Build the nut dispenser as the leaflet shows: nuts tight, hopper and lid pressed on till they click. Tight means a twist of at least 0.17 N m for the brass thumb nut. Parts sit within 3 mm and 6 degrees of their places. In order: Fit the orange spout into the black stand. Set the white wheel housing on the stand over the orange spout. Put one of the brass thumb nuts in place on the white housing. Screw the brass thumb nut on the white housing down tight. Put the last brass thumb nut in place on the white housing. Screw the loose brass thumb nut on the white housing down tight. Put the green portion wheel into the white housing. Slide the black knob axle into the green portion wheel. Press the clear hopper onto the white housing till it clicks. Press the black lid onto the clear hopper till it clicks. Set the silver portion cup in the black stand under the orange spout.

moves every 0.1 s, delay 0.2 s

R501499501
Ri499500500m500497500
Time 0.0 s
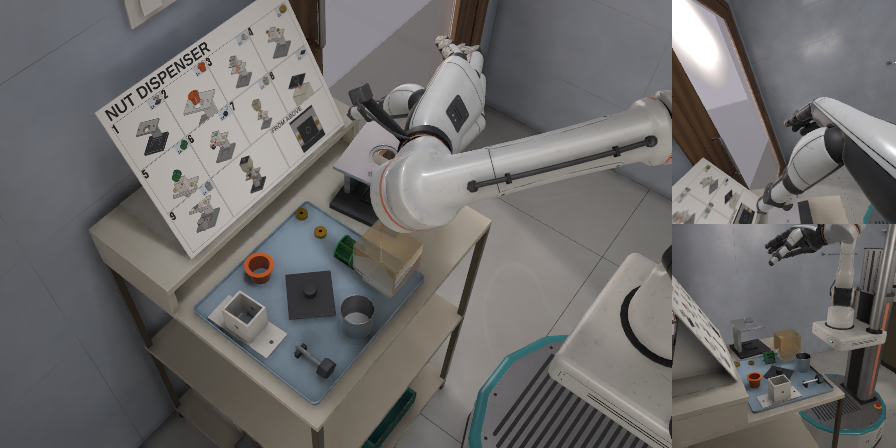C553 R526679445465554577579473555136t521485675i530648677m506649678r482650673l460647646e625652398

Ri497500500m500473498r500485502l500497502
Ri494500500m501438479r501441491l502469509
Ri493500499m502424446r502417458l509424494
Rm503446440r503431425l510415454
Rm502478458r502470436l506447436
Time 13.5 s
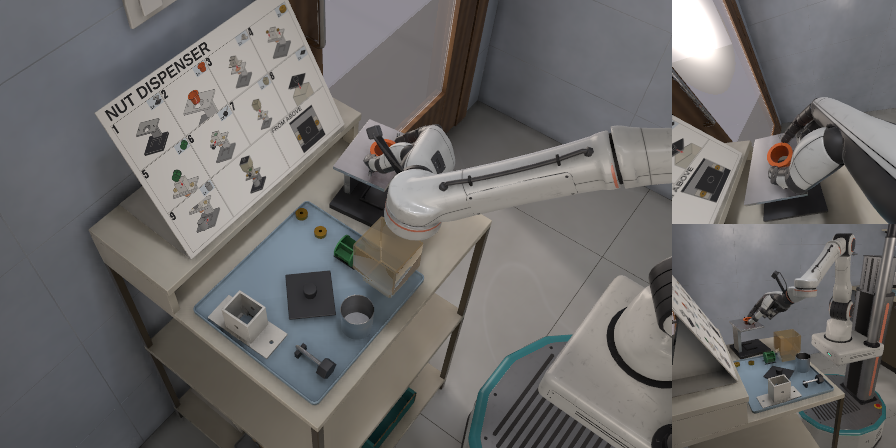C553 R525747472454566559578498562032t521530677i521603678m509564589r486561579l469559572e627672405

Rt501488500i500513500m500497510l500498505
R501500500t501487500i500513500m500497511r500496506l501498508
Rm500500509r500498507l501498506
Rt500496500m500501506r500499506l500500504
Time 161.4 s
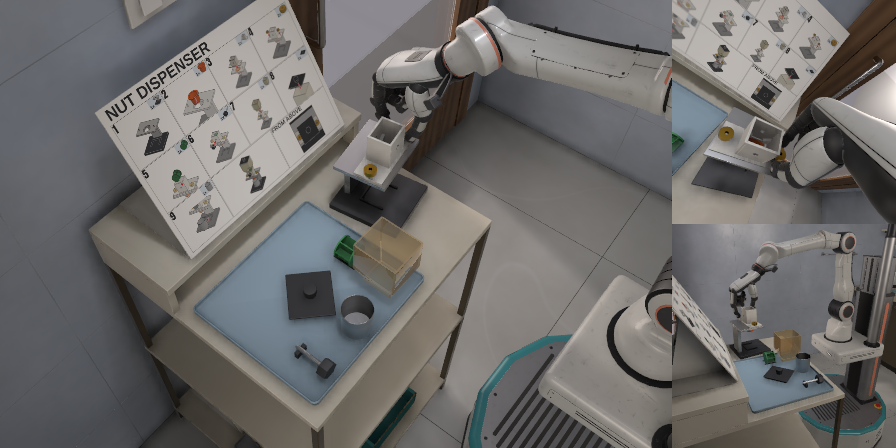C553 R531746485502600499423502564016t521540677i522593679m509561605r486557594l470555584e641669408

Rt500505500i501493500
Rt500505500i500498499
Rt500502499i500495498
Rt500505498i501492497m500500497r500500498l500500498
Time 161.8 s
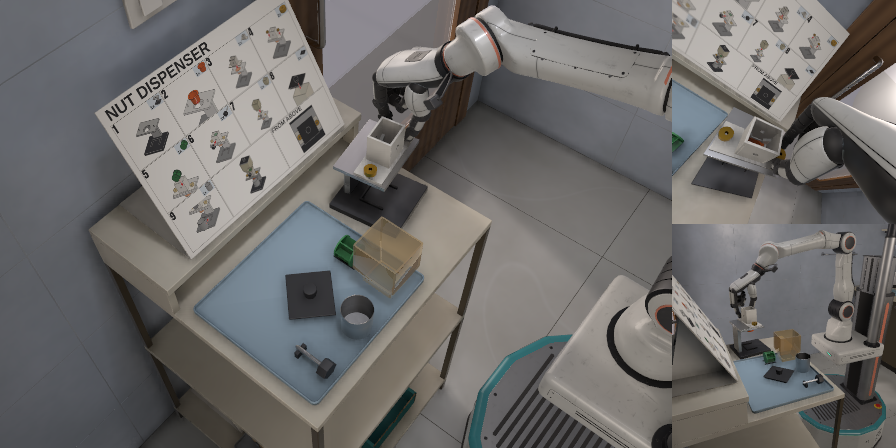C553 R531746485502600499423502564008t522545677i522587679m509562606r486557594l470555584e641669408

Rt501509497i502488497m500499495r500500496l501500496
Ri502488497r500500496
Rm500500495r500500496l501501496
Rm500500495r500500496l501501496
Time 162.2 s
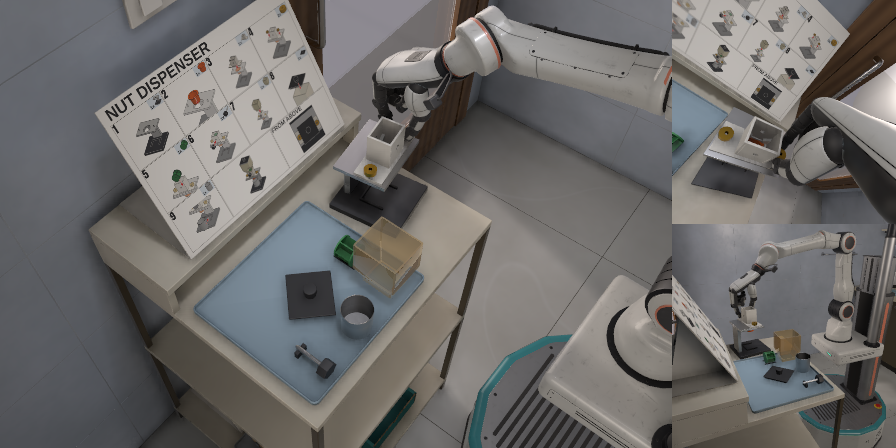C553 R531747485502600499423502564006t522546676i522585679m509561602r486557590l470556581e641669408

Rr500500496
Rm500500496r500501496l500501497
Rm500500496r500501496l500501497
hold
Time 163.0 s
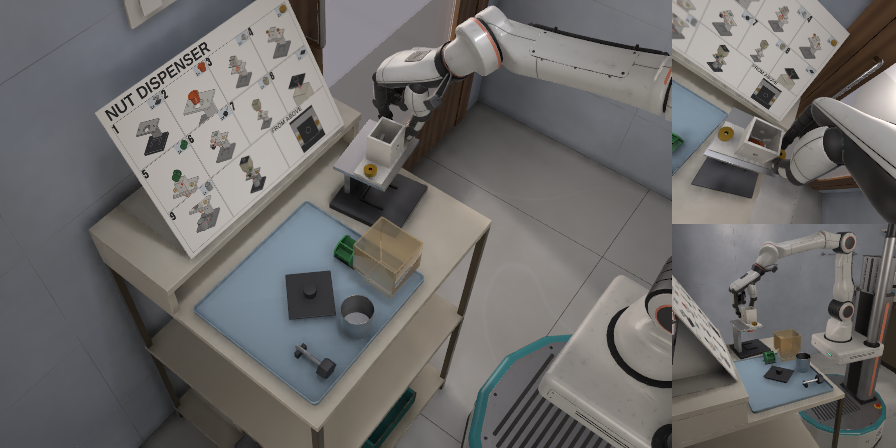C553 R531747485502600500423502564007t522546676i522585679m510562592r486558581l469558573e641669408

Rm500502498r500502498l500501499
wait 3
Rt501508498i501492498m500500501r500500501l500500501
Rt500498500i500502500m500500503r500499502l500499502
Rt499495500i501505500m500499504r500499503l501499503
Rt494496500i505503500m500499504r500499503l501499503
Rt488501500i512499500m500500503r500499503
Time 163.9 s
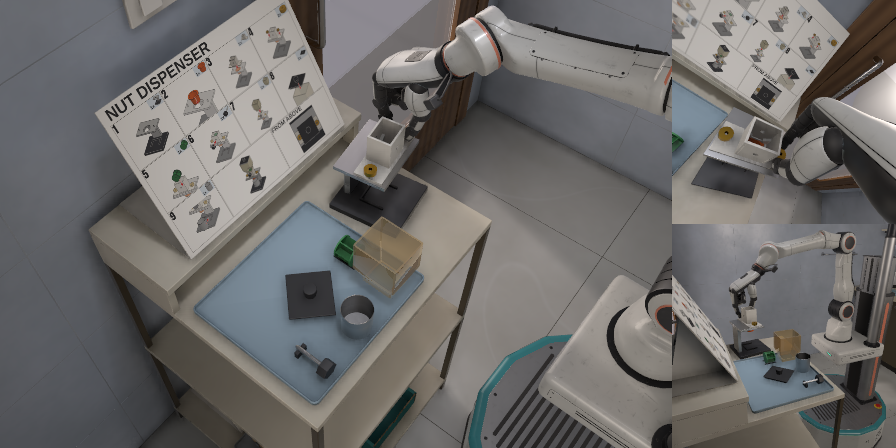C553 R531746485502600499423502564008t521545676i522586679m510564590r486560581l468559573e641669408

Rt484506500i514494500m500500503r500500503l500500502
Rt487509500i512492500
Rt495509500i504492499m500500502r500500502l501500502
Rt504510499i497490498
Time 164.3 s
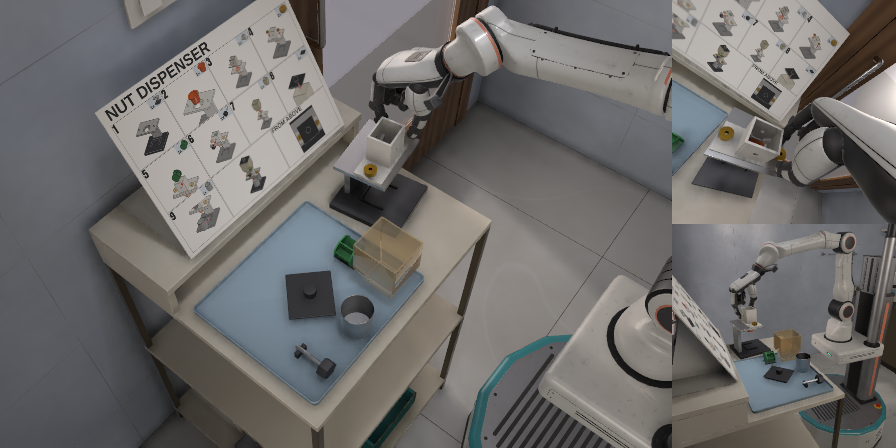C553 R531746485502600499423502564007t507546677i537585679m510563595r486559585l469558576e641669408

Rt509511499i494488497m500500501
Rt510506499i495492498m500500501r500500501
Rt510505500
Rt511505499i496494497m500500501l500500501
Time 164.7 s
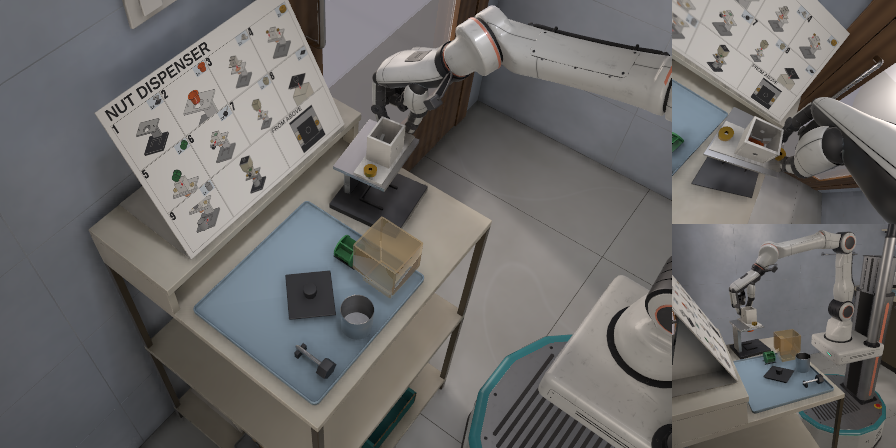C553 R531746485502600499423502564000t505553676i537578678m510563597r486559587l470558578e641669408

Rt511506498i495494497
Rt512506498i493494497r500500501
Rt513507498i493493497
Rt513508497i493492496m500500501
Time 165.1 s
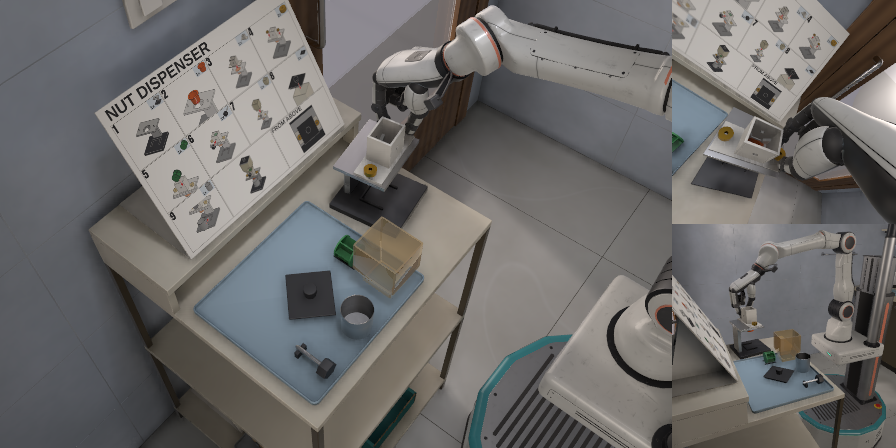C553 R531746485502600499423502564001t509550676i533581679m510563598r486559587l469558579e641669408

Rt512510497i494490497
Rt511511497
Rt506500500i498500500
Rt503497499i499503499
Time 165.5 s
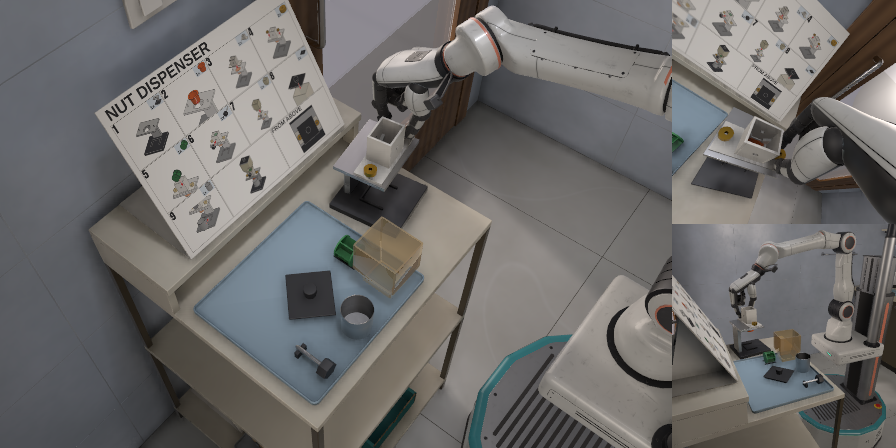C553 R531747485502600499423502564007t519546677i523586679m510563599r486559588l469558579e641669408

Rt502495499i500504499
Rt497496500i502503500
Rt490499500i509500500
Rt483505500i514495500
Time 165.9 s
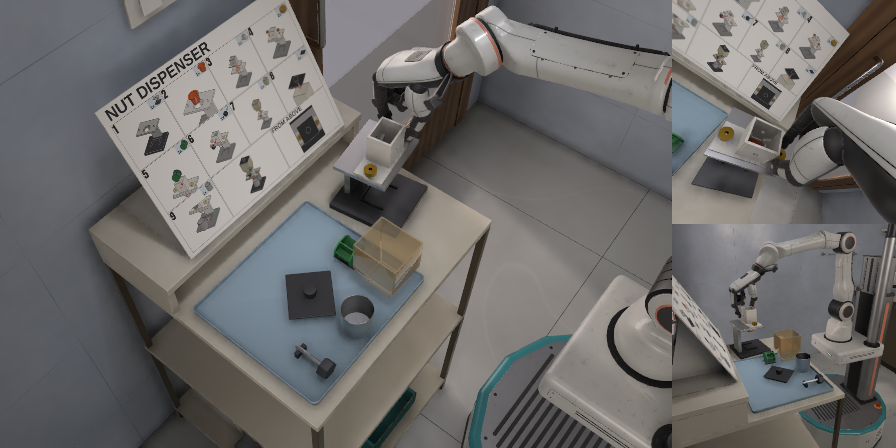C553 R531746485502600499423502564013t523542676i522589678m510563599r486559588l469558579e641669408

Rt483509500i515492500
Rt491509500i509492500
Rt501510500i501491499
Rt508511499i495489497
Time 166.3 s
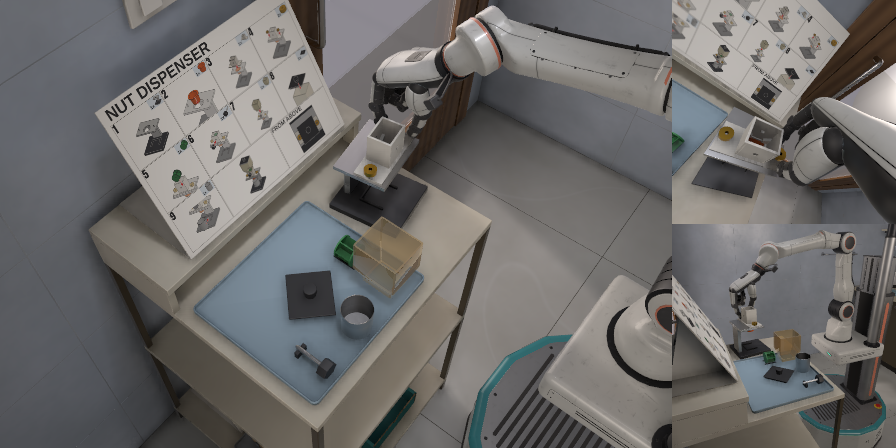C553 R531746485502600499423502564007t506546677i537585679m510563599r486559588l469558579e641669408

Rt509511499i493488497
Rt510506499i495493497
Rt510506499i495493497
Rt511506499i495493497
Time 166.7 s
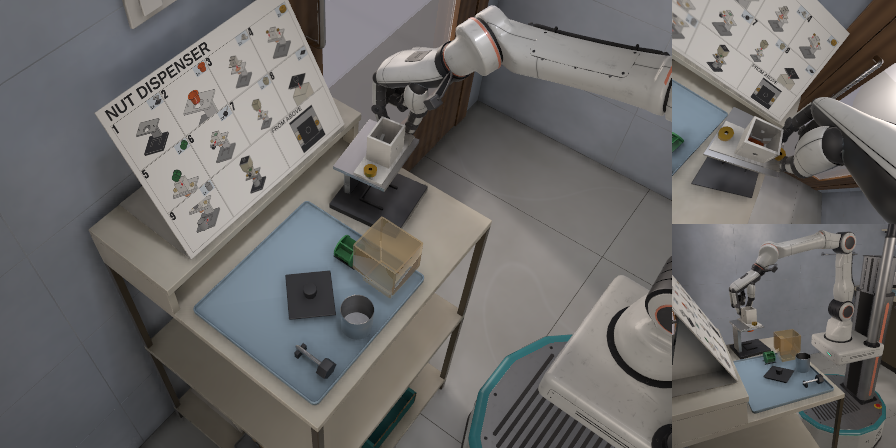C553 R531746485502600499423502564000t506553677i537579679m510563599r486559588l469558579e641669408

Rt512506498i494493497
Rt513507497i493493496
Rt514508497i493492496
Rt513510497i494490496
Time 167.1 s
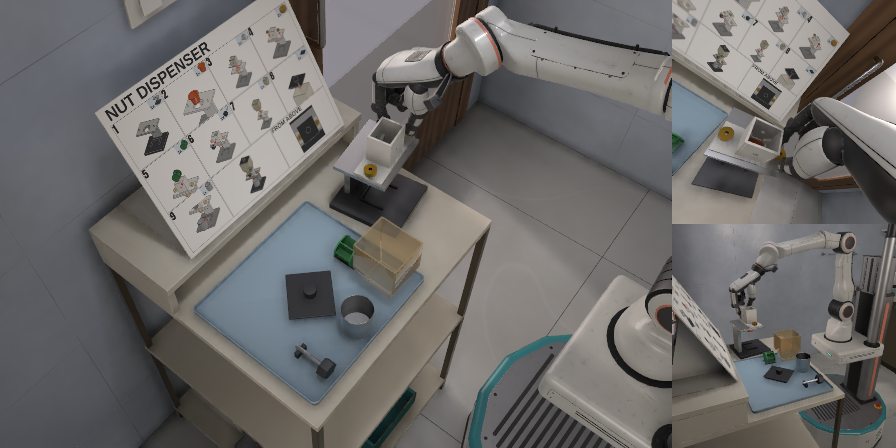C553 R531746485502600499423502564003t510549677i532583679m510563599r486559588l469558579e641669408

Rt511511497i496489497
hold
Rt503498500i499501500
Rt501495500i499504500
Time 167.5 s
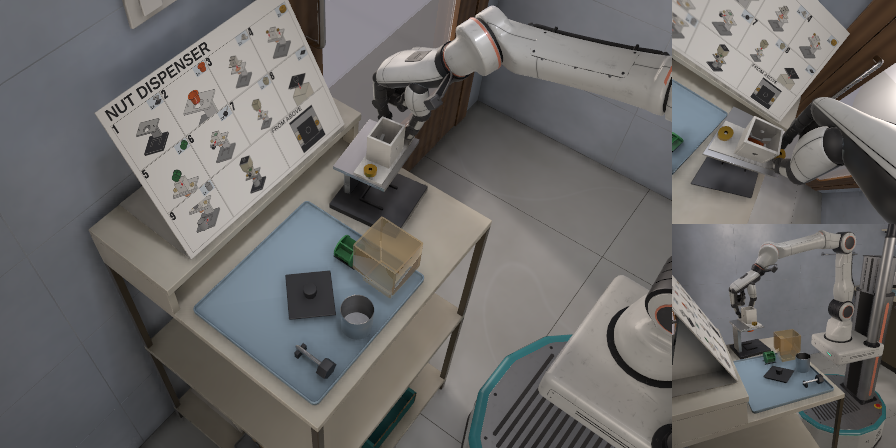C553 R531747485502600500423502564007t522546677i523586679m510563599r486559588l469558579e641669408

Rt499495500i500504500
Rt493498500i506502500
Rt486503500i513498500
Rt483508500i516493500
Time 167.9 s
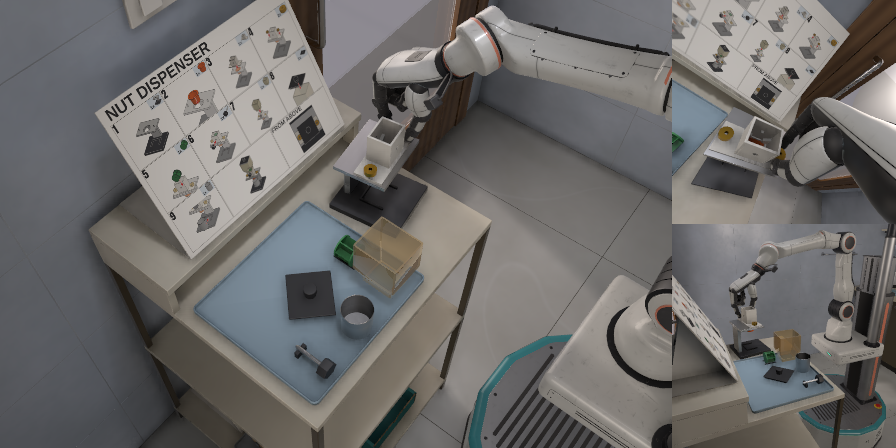C553 R531746485502600499423502564013t523542677i522589679m510563599r486559588l469558579e641669408

Rt487509499i511491499
Rt496509499i503491499
Rt505510499i496490498
Rt509511499i494489497
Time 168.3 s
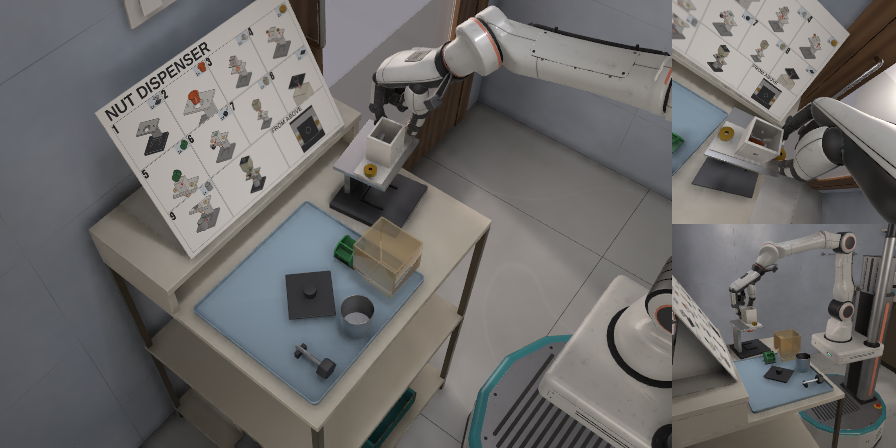C553 R531746485502600499423502564002t504550677i540582679m510563599r486559588l469558579e641669408

Rt510506500i496493498
Ri496494498
Rt510505499i495494497
R501500500t511505498i494494497
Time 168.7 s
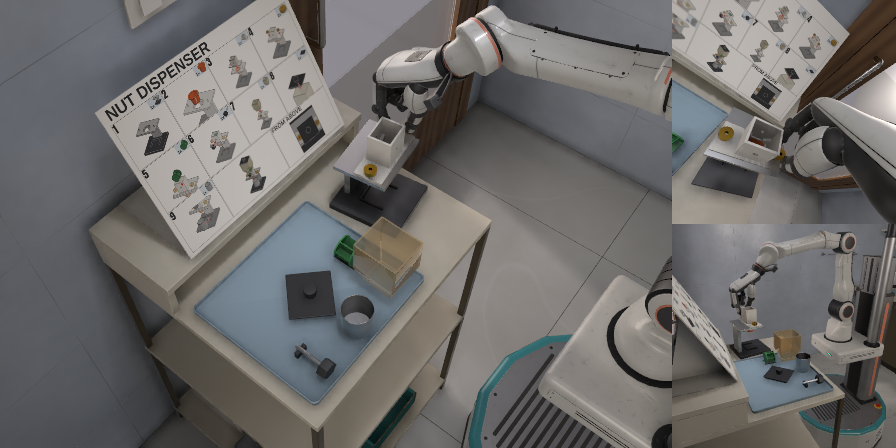C553 R531746485502600499423502564000t506553677i536578679m510563599r486559588l469558579e641669408

Rt513506498i494493497
Rt513507497i493493496
Rt513509497i493491496
Rt512510497i494490497
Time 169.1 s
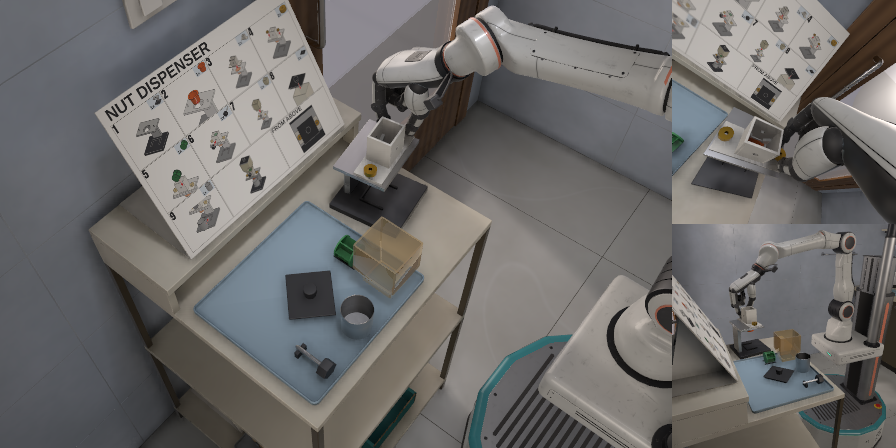C553 R531746485502600499423502564003t512548677i531583679m510563599r486559588l469558579e641669408

Rt510511497
Rt505499500i498500500
Rt503497499i500503499
Rt502496499i500504499
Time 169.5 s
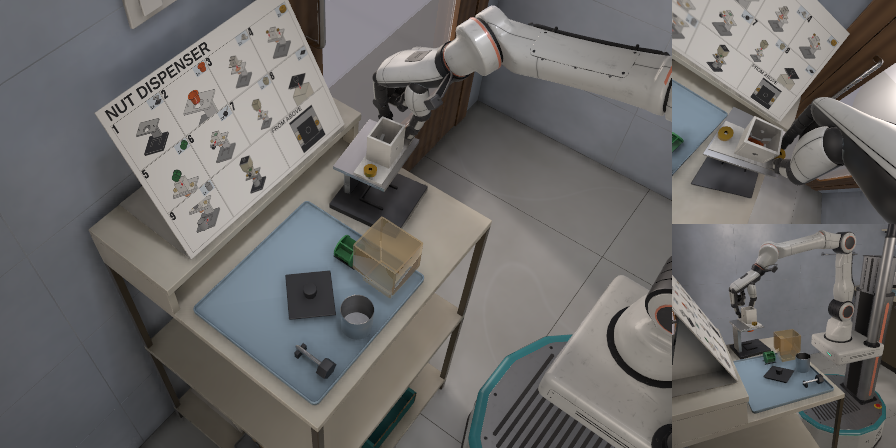C553 R531746485502600500423502564008t520546677i522586679m510563599r486559588l469558579e641669408

Rt496497500i503502500
Rt488501500i510499500
Rt483506500i515494500
Rt485509500i515492500
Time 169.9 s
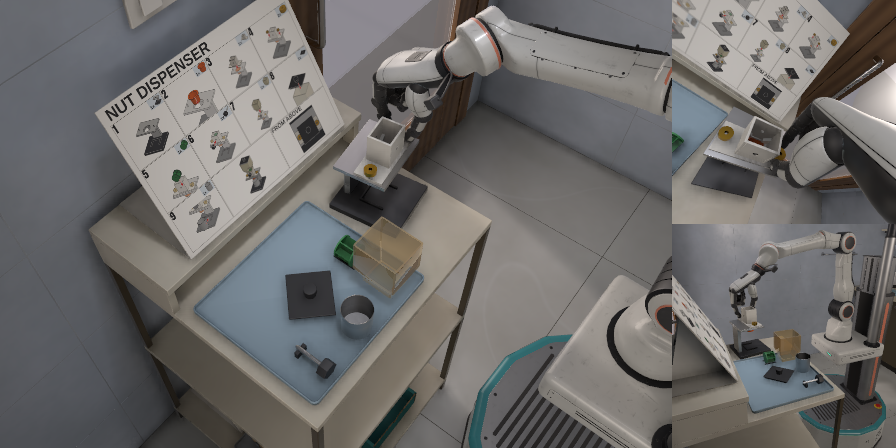C553 R531747485502600499423502564014t520541677i524590679m510563599r486559588l469558579e641669408

Rt493509500i507492500
Rt502510499i499490498
Rt508511499i494488497
Rt510507500i494491498
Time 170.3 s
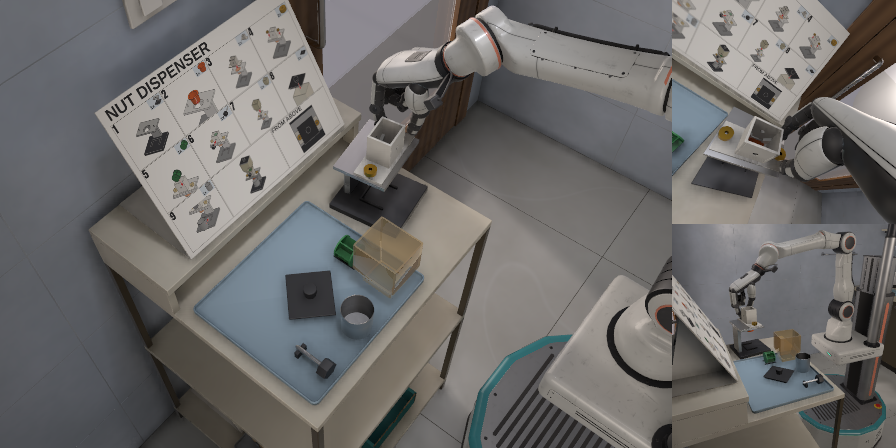C553 R531747485502600499423502564002t504549677i540582679m510563599r486559588l469558579e641669408

Rt510506500i495493498
Rt510506499i495493497
Rt511507498i495493496
Rt512507497i494493496
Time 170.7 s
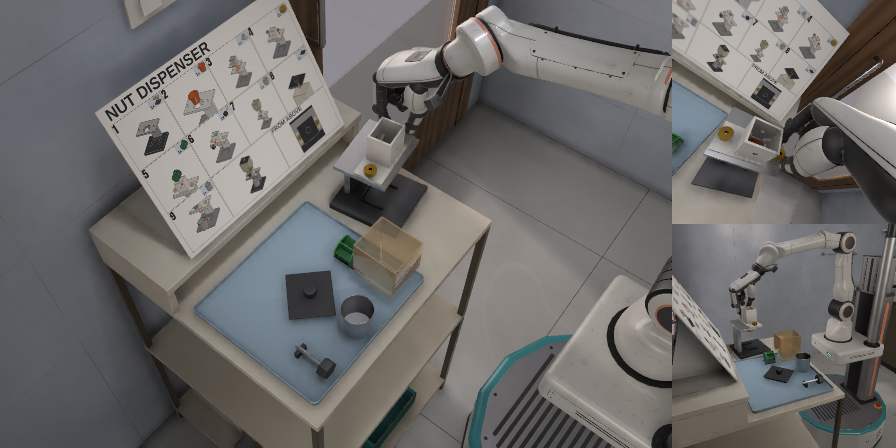C553 R531746485502600499423502564000t508551677i536580679m510563599r486559588l469558579e641669408

Rt512507497i493492496
Rt512508497i493491497
Rt511510497i494490497
Rt510511497
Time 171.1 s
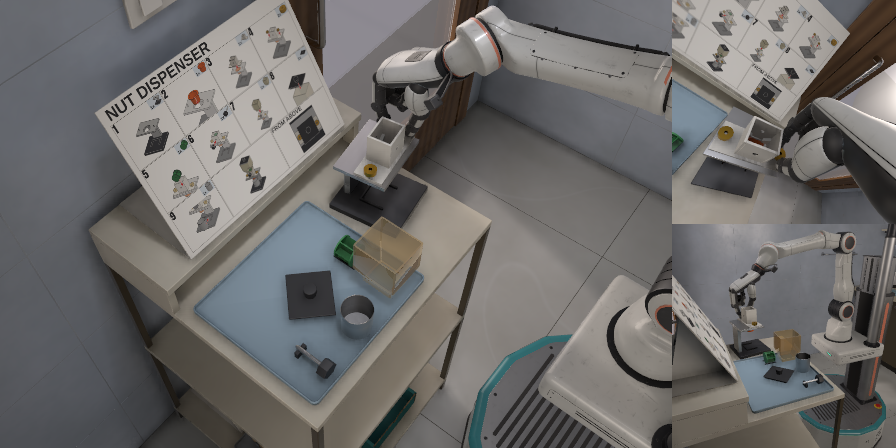C553 R531747485502600499423502564005t515547677i529584679m510563599r486559588l469558579e641669408

Rt505500500i498500500
Rt503497500i499502500
Rt502495499i499504499
Rt499496499i501503499
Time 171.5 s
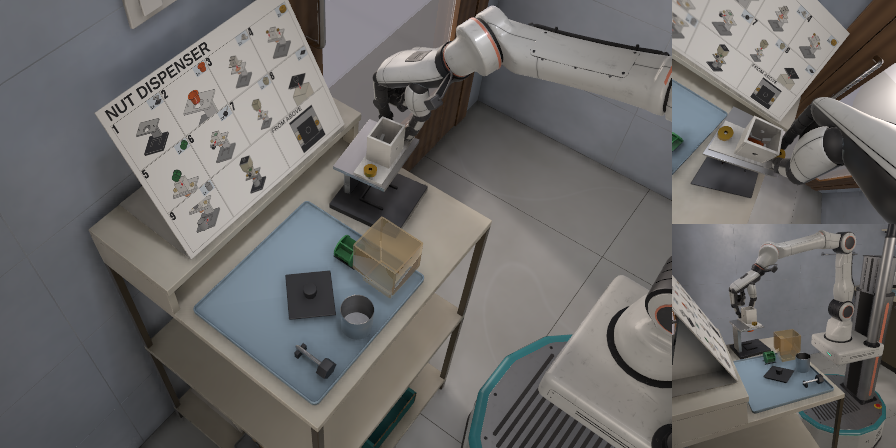C553 R531747485502600500423502564007t522546677i522586679m510563599r486559588l469558579e641669408

Rt491499500i507501500
Rt484504500i513497500
Rt482508500i515493500
Rt489509500i510492500
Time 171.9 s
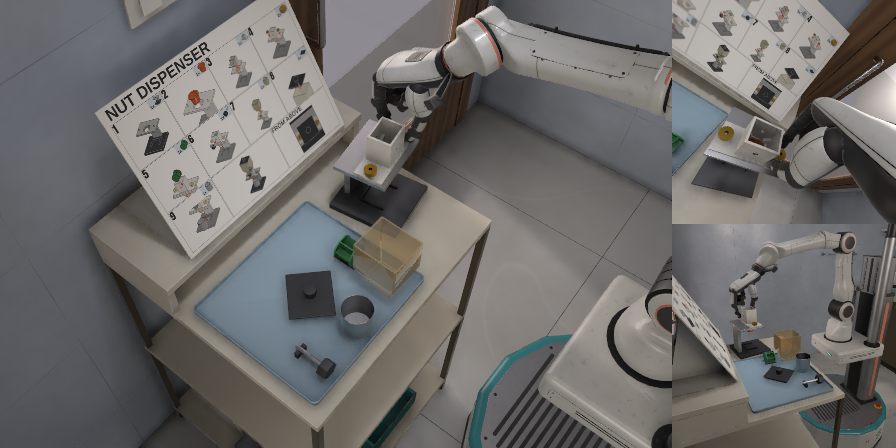C553 R531747485502600499423502564013t517542676i527589679m510563599r486559588l469558579e641669408

Rt499510500i502491499
Rt507511499i496489497
Rt509511499i494488497
Rt509506499i495492498
